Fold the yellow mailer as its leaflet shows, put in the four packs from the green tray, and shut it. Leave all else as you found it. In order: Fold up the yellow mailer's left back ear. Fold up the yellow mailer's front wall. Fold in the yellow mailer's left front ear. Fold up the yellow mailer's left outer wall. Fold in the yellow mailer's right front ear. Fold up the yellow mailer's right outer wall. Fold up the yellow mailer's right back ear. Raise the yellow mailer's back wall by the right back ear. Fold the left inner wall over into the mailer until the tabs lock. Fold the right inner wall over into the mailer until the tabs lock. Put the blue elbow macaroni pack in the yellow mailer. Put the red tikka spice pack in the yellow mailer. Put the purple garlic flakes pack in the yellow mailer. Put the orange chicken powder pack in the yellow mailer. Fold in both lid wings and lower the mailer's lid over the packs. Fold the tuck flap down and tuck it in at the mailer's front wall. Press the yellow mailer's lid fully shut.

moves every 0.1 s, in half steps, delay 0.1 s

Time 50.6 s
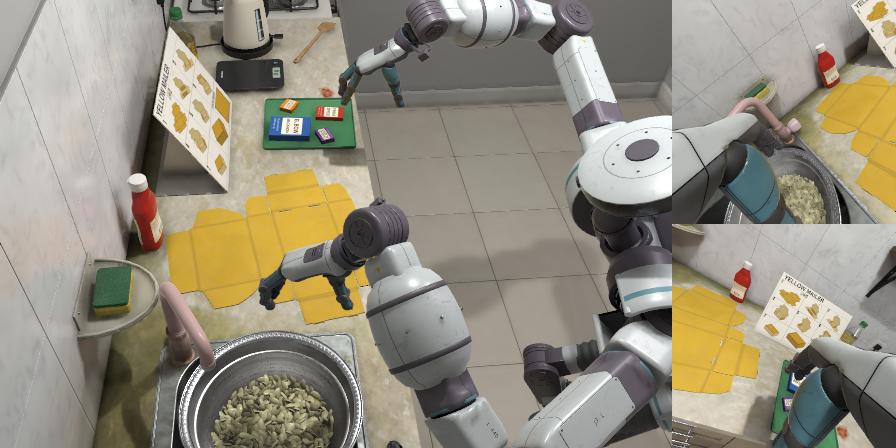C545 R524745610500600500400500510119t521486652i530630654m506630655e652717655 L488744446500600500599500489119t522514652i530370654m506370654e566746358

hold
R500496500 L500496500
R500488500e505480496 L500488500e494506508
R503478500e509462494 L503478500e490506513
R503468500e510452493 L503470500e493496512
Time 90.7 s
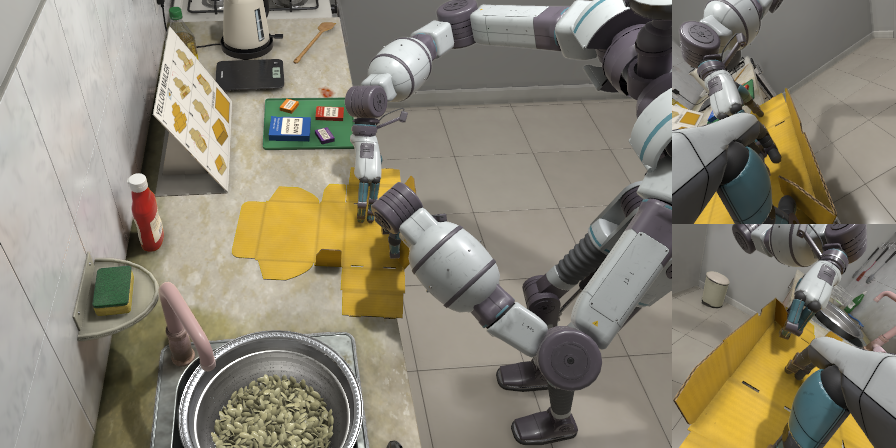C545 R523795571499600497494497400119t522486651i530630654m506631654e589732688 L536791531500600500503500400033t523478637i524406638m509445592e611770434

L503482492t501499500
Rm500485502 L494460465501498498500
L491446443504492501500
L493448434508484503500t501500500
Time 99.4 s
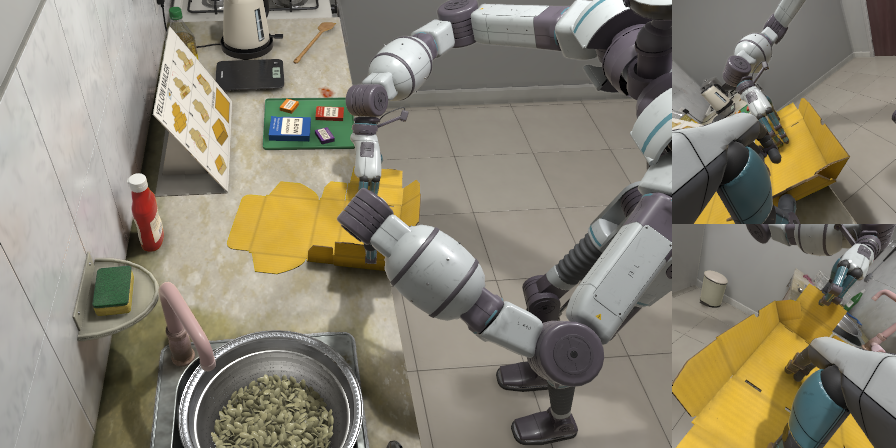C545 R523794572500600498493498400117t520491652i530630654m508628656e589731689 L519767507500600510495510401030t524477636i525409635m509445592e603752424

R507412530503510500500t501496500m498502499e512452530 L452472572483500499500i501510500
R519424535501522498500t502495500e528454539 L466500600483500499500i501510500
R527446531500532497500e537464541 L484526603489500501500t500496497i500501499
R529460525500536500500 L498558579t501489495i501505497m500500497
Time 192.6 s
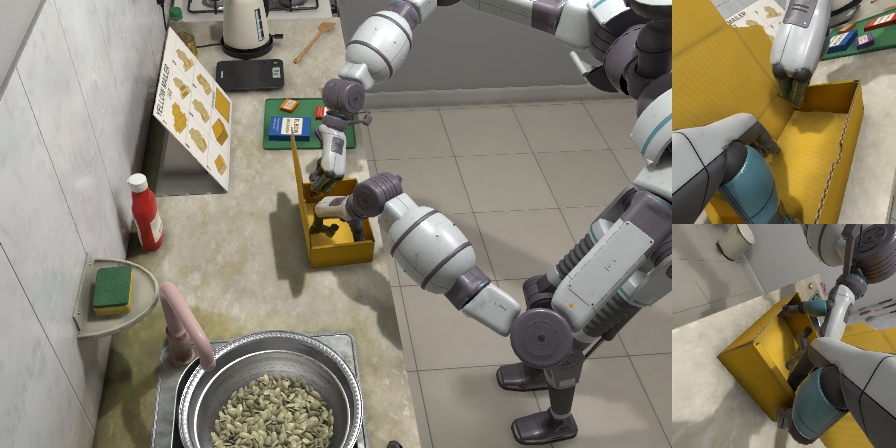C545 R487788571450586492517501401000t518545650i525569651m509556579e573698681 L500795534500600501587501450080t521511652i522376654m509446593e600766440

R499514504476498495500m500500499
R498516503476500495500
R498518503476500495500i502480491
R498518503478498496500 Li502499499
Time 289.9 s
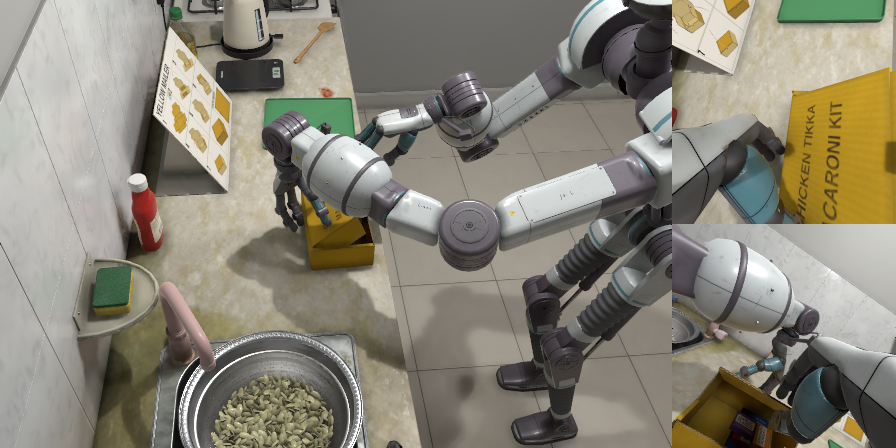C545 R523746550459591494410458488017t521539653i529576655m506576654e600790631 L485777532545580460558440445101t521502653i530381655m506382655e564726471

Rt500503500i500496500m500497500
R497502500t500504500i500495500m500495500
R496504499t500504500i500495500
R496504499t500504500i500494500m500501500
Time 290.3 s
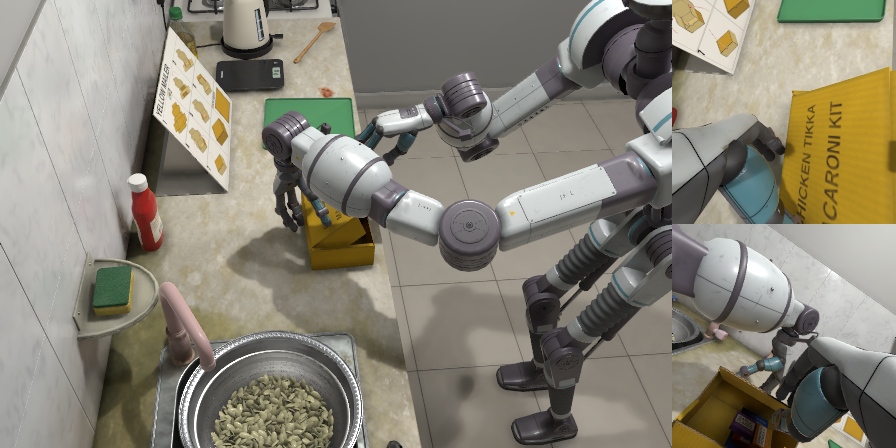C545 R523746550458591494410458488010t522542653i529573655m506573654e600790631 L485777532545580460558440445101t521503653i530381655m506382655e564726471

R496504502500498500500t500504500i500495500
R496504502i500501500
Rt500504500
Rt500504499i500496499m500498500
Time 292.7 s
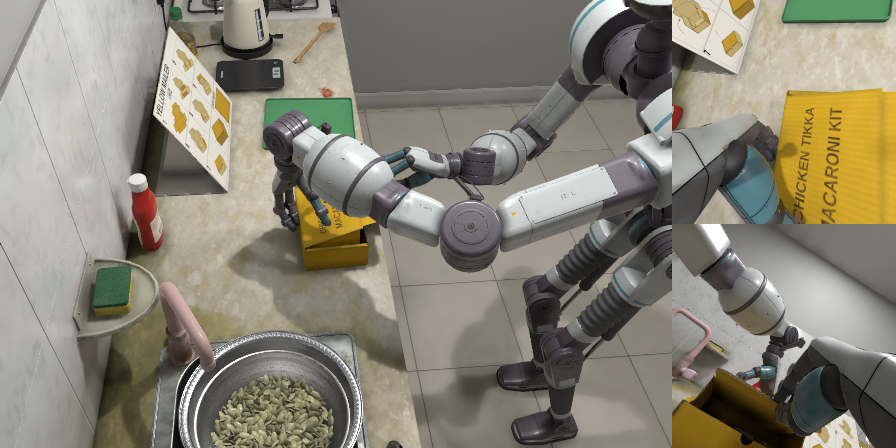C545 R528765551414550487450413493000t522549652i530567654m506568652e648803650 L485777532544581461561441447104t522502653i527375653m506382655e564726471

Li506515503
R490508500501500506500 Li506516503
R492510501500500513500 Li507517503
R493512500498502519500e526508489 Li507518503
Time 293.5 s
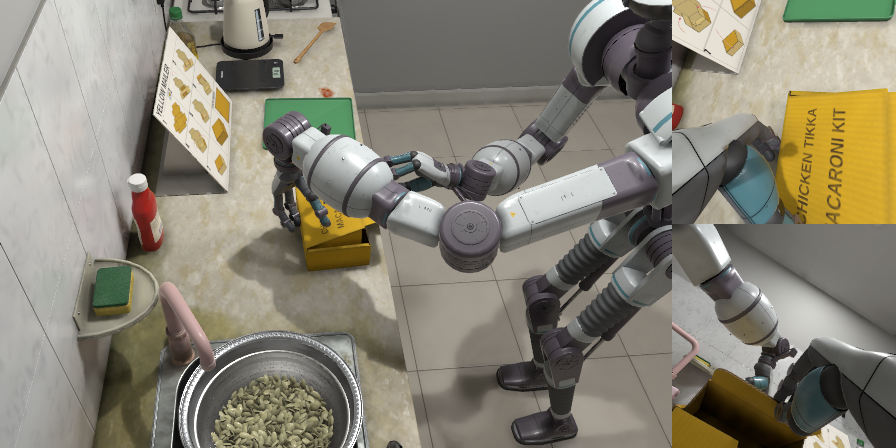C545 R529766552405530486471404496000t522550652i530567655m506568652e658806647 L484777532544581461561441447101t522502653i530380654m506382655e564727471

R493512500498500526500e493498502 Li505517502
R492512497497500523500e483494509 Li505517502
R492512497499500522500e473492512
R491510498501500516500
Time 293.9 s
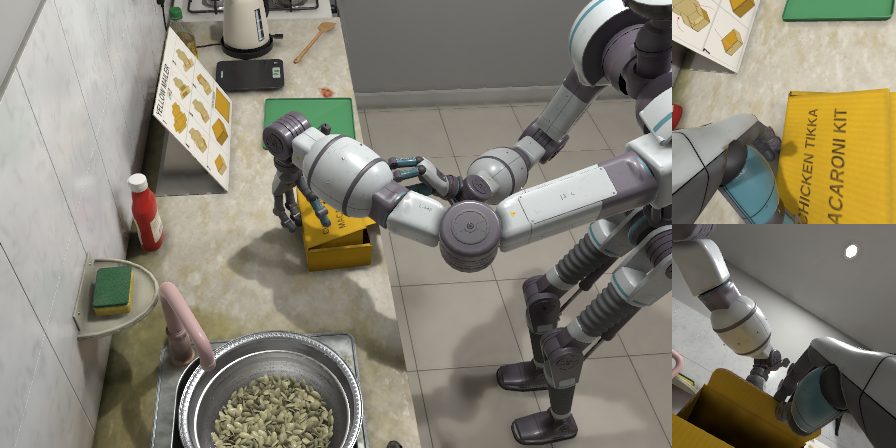C545 R530766552402512486488401499000t522551651i530568655m506569653e657805649 L485777532544581460561441447100t522502653i531382655m506382655e564726471

R491508498500500507500 Li503516502
hold
hold
Li503515501
R490508500502500501500
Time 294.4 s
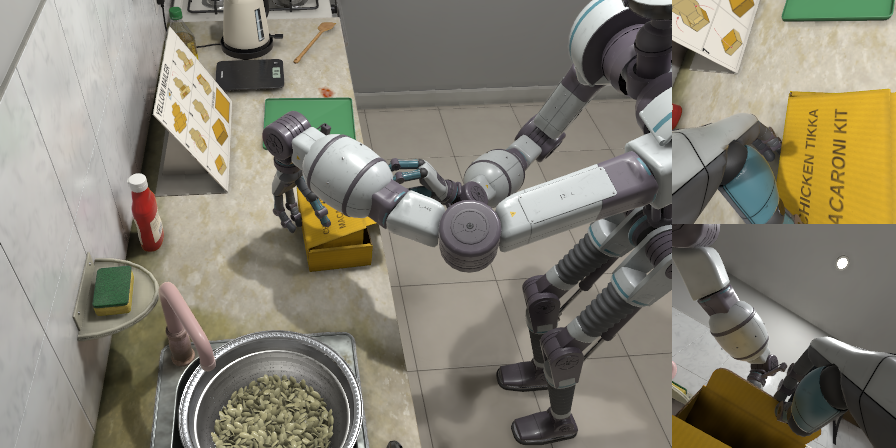C545 R530766551401508486492400499000t522551651i531568655m506569653e655804650 L485777532544580460560441447100t522502653i531382655m506382655e564726471

R490514500501500506500 Li503514501
R490520500500500510500
R488524499500500510500
R488524499500500510500 Li503513501
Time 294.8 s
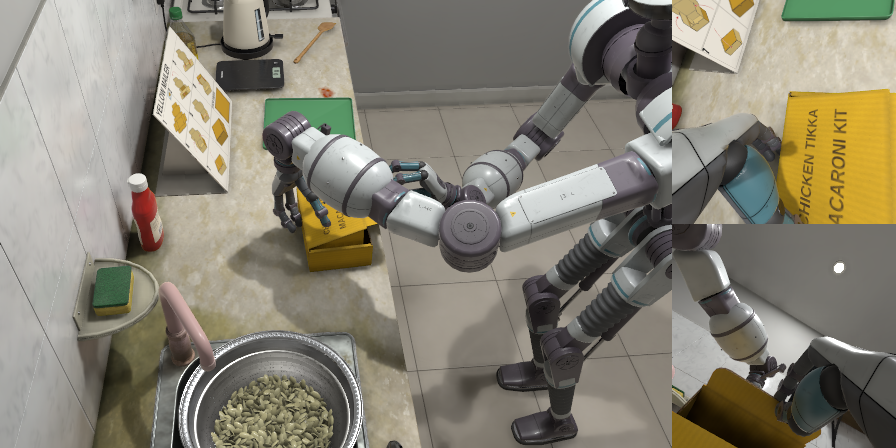C545 R530768552401503486497400500000t522551651i531568655m506569653e653803651 L485777532544580460560441447100t522502653i530383655m506382655e564726471

R488522499499500512500
R488522499499500512500
R487522500500502510500
R487522500500502510500
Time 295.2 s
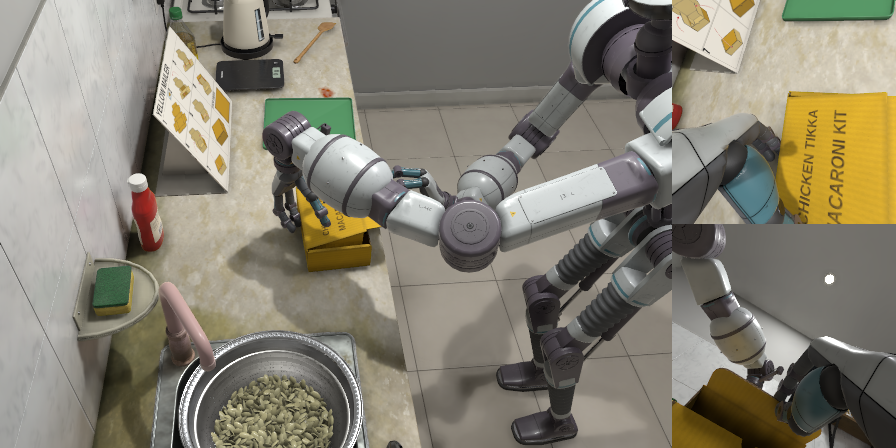C545 R530772552401494486506400501000t522551651i531568655m506570653e650803652 L484777532544580460561441447101t522502653i529381654m506382655e564726471

R488520499500500510500
R487516497500500507500 Li505515502
R486508499500500503500
hold
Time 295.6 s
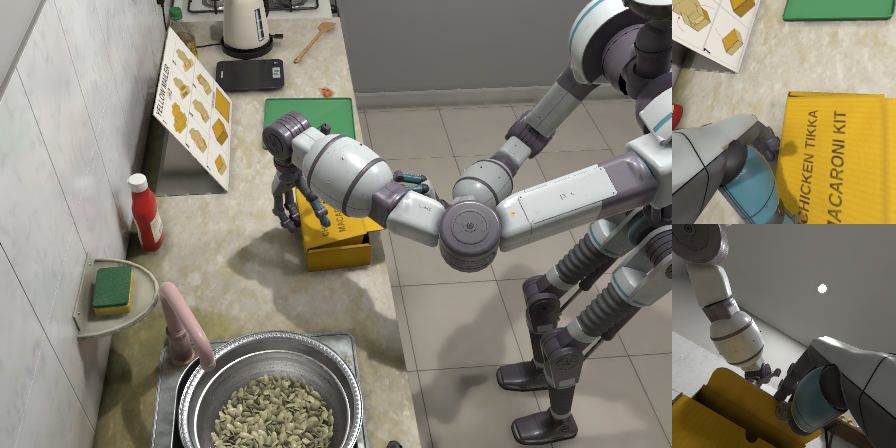C545 R530775551402487486512401503000t522552651i531568655m506570653e647803651 L484777532544581460561441447101t522502653i529381654m506382655e564726471

hold
R488502499
R488506499 Li506516502
R488512499501500498500
R487516500501500496500 Li506517502
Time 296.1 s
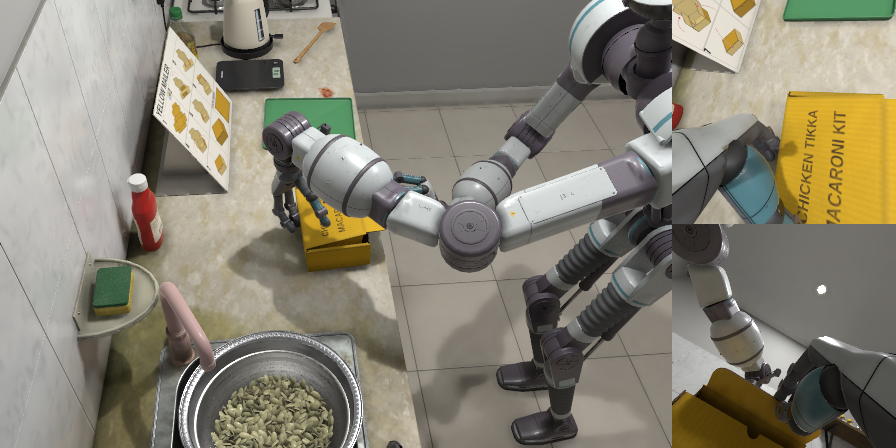C545 R530776551402487486512401502000t522552651i531568655m506570653e647803651 L484777532544581461561441447101t522502653i529380654m506382655e564726471

R487516500
R487516500501500496500
R486516499
R486518499502502497500 Li505518502
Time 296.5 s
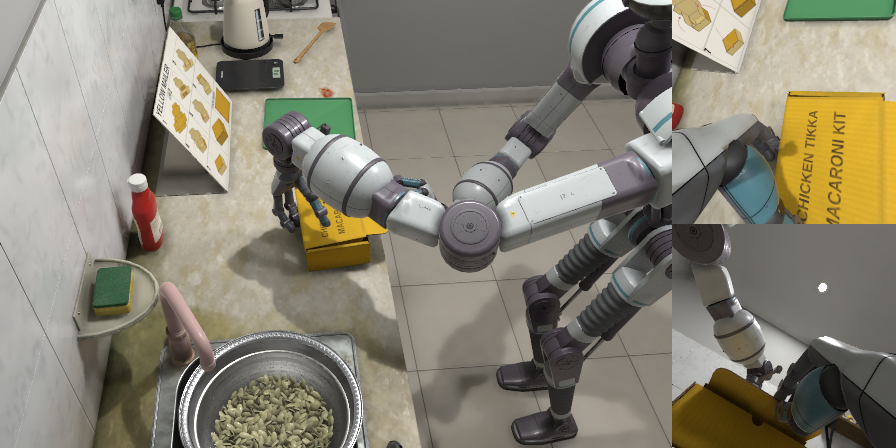C545 R530779552402490486510401503000t522551651i531568655m506569653e648803651 L484777532544581461561441447101t522502653i530380654m506382655e564726471

R487518500502502494500
R487518500
R486516499501500496500
R486516499 Li506519502
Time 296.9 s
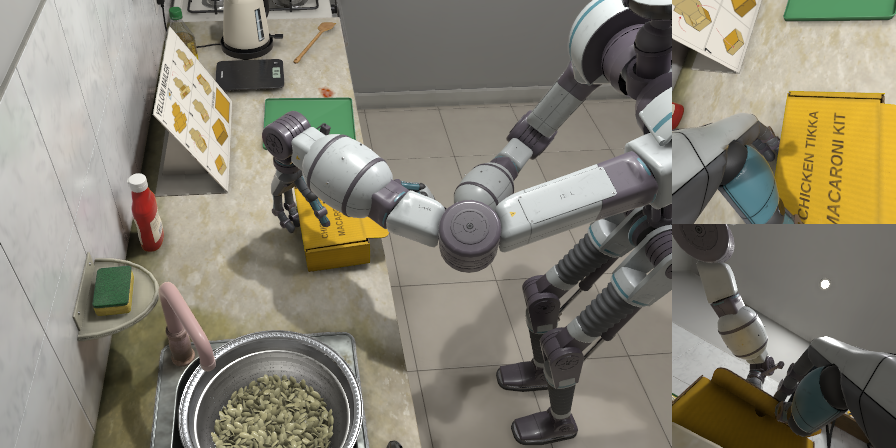C545 R531783551401492486508400502000t522551651i531568655m506569652e649803651 L484777532544581461561441447101t522502653i529380654m506382655e564726471

R486516499502500497500
R484512501502500497500
R484506501
hold
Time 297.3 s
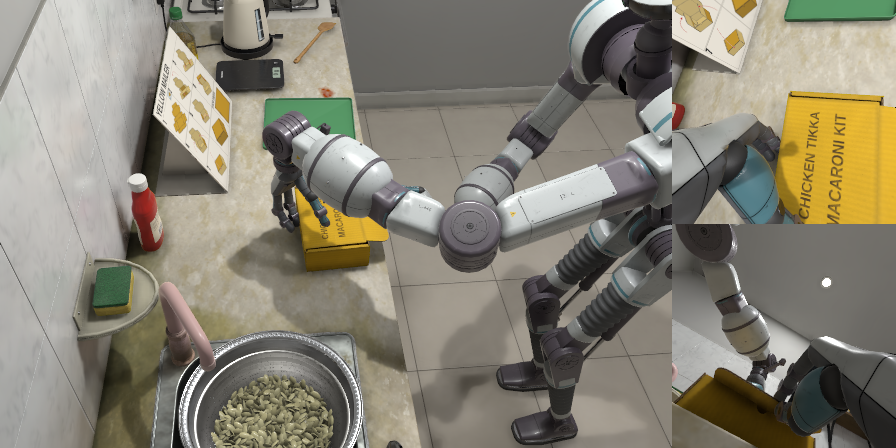C545 R531785551401493486506400502000t522551652i531568655m506569652e649803651 L484777532544581461562441447101t522502653i530380654m506382655e564726471

Li506520502
hold
R488500499501502496500
R494500501
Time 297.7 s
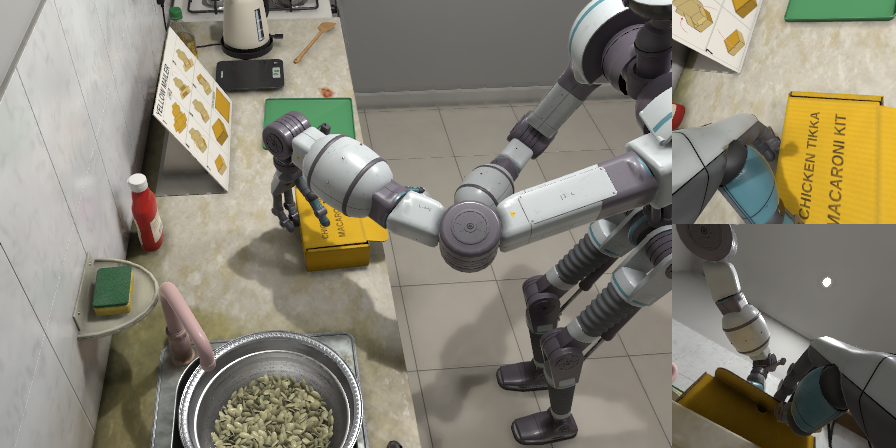C545 R531786551401494486505400502000t522550652i531568655m506569652e650803651 L484777532544581461562441447101t522502653i530381655m506382655e564726471

R499498502502500494500
R502498501
R503498502502500494500 Li504516501
R504500501502500494500e516502502 Li503513501
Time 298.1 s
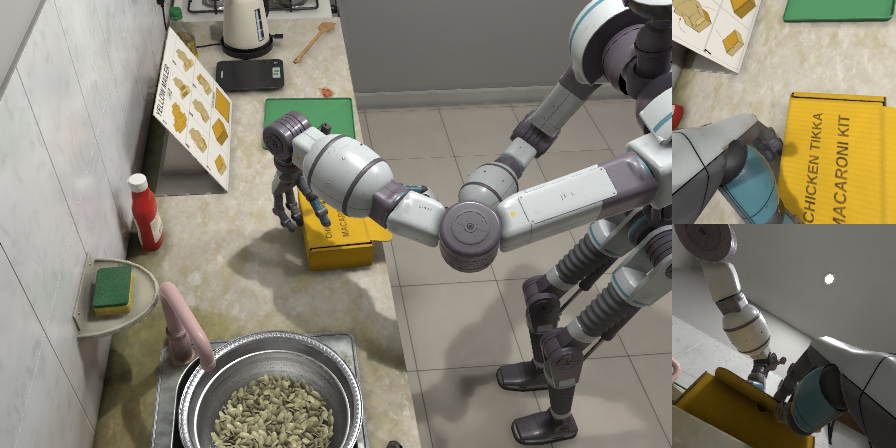C545 R533785552401498485502400501000t522550652i531568655m506569652e653803653 L485777532544581461561441447097t522502653i532388656m506382655e564726471

R502500501502500491500t501511496i499491496m500498499e520502500 Li502510501
R498502499502500484500t499500500i500499500m500499500 Li502507501
R496502499504500478500t500499500i500501500m500501500 Li502504501
R494504501504500475500 Lt499500500i502502500
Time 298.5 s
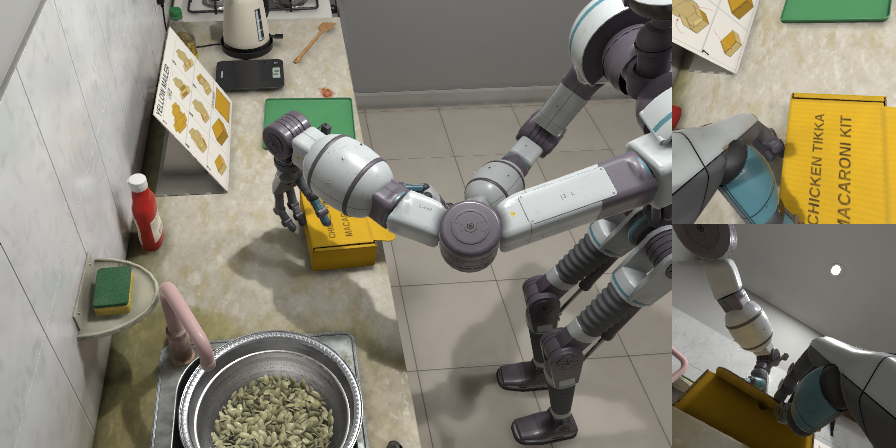C545 R534786552401508485492400499001t522548652i530570655m506570653e658803653 L485777532544581461560441446096t522502653i533390656m506382655e564726471

R494504501504500475500t500500499m500501500 Li501501500
R494506501504500475500t500499500i500501500m500501500 Li501500500
R493504500505500471500t500497500i500503500m500503500 Li501499500
R493504500506502466500m500503500 Li500499499
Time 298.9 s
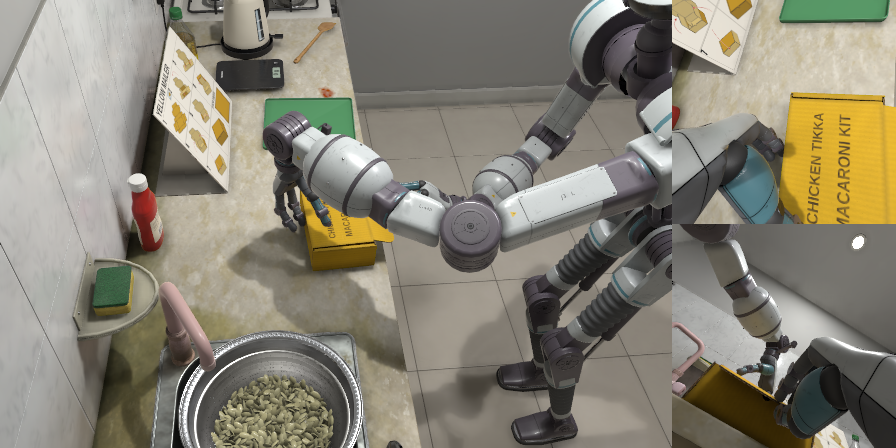C545 R534787552405528486473404496005t522547652i530571655m506572653e665805650 L485777532544580460559440446098t521502653i532387656m506382655e564727471

R491504498504500465500t500499500 Li500499499
R488506499503500470500i500501500 Li500499499
R483508499502500474500 Li500499500
R480512497503500480500
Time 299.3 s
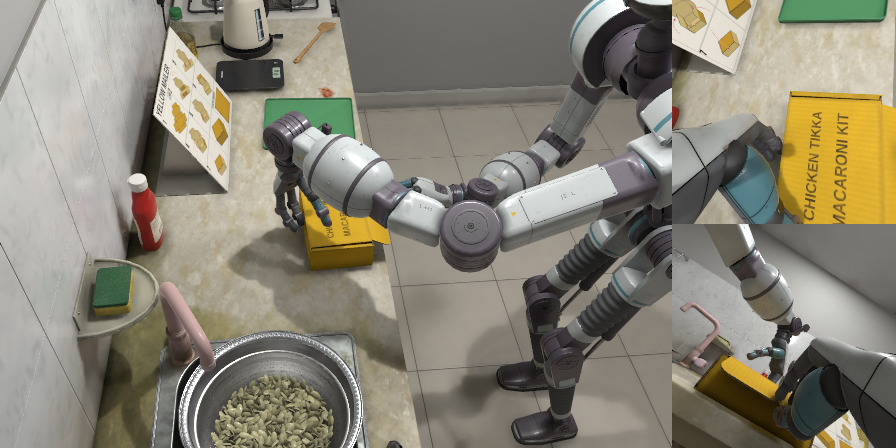C545 R533788552413548487453412493009t522546652i531574655m506575653e668807645 L485777532544580460559440446101t521502653i531381654m506382655e564727471

R481510498503500487500m500499500 Li500502501
Ri500499500m500498500
Ri500499500m500497500
Li501504501
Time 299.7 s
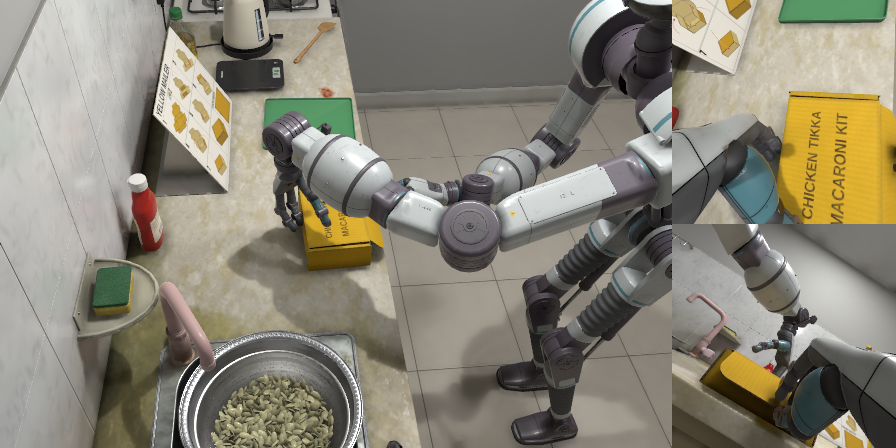C545 R531789552416553487448415493007t522546652i530573655m506573653e666807645 L485777532545580460559440445101t521502653i530380654m506382655e564727471

hold
R496504499500500507500
R493506500498502519500 Li501505501
R490506500497502528500
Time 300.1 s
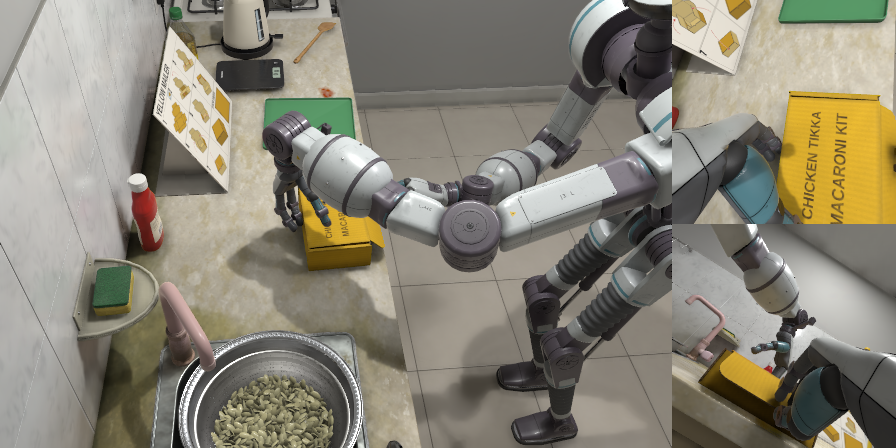C545 R530789552413547487454412494005t522546652i530571654m506571653e668807643 L485777532544580460559440445101t521502653i529381655m506382655e564727471

R488502499497502533500i501501500
R487494497496500535500i501502501
R484482498496500535500
R483474499497500528500i500501500 Li503506500
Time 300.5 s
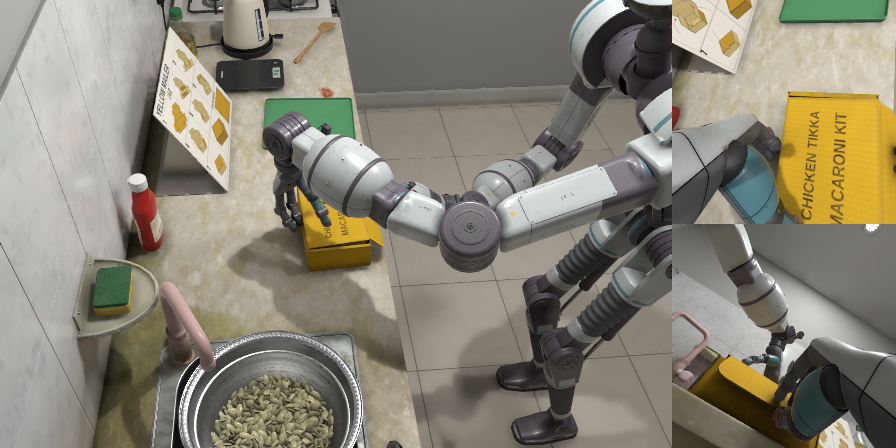C545 R528787551404523487477403497007t521545652i531573655m506571653e664807644 L485777532544580460559440446101t521502653i529380655m506382655e564726471

R484472498499500517500t501502500i499500500
R485470496500500510500
R484468498
R484470498500500500500 Li502505501
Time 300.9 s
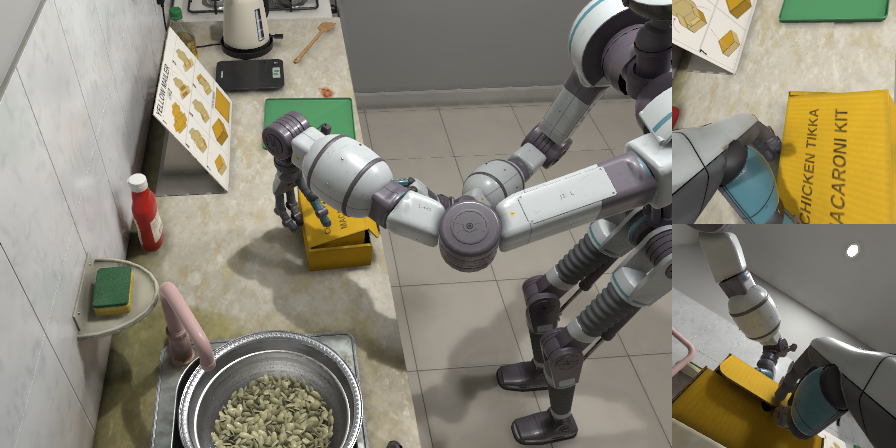C545 R525780551402515486485401498006t521546652i531573655m506571653e659807644 L485777532545580460559440446101t521502653i530381654m506382655e564726471

R481472498501500496500t501501499m500499499
R486478499501500496500
R493488500t502501499i500499499 Li502505502
Ri500498499
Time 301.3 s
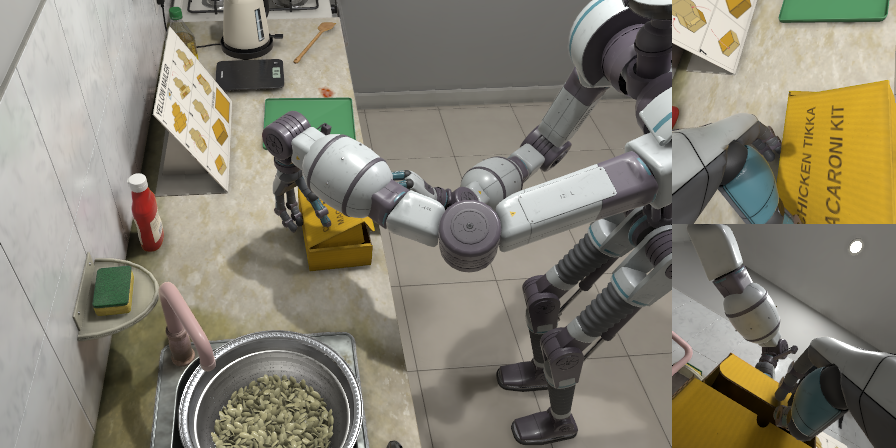C545 R523776550402517486483401498006t522546651i530573655m506571652e659807642 L485777532545580460559440446101t521502653i530381654m506382655e564726471

hold
Rt501501500m500500501
R494502501502500491500t501495501i500505500m500506502 L504500498504496501500
R492504501504500475500t501491502i499507500m500507502 L506500495510486503500
R493504500503500467500i499506500 L506500492510484503500i501505500
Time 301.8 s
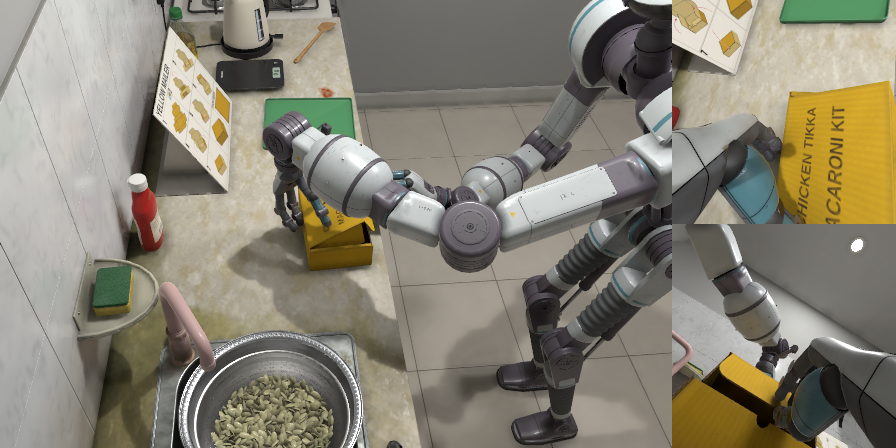C545 R523776551403522486478402497011t523543652i531575654m506574653e662809639 L485777532545582463561442446101t521502653i530381655m506382655e565728468

R494502498503500467500t499494501i499506500m500504501
R493508500504500468500i500505500m500503500 L503500500504498501500
R492516501505498471500 L503502502506496502500
R492516501504498478500i500504501 L504502501506496502500
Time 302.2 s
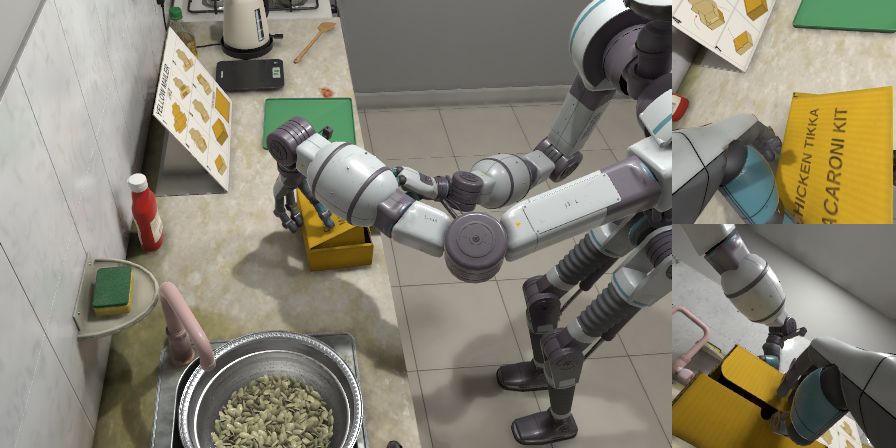C545 R522778550411545487456410494024t522536653i530580654m506579654e662809636 L486777532545584470566446448101t521502653i530381654m506382655e567730465

R496510499501500488500 L504500501504498501500i501506501
R497502498501502496500
hold
Ri500503502
